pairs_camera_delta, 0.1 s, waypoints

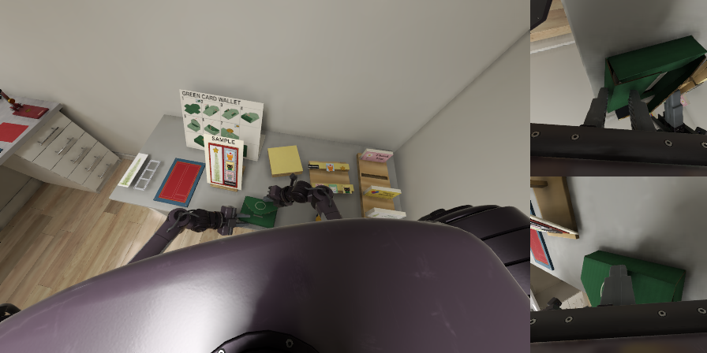R 5 104 814, -63 22 75, 74 46 49, 0. L -83 192 782, 75 15 64, 16 -99 4, 26. Base. Camera 822, 0 -47 -88

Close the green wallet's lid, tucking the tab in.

R: position x=-3 y=+12 z=-3 rotation rx=-0.3 ry=-0.1 rz=-0.2 | L: position x=-1 y=+2 z=+3 rotation rx=-1.1 ry=-0.4 rz=+0.3 grip=-1 | base forward=+0 left=+0 turn_left=+0.0
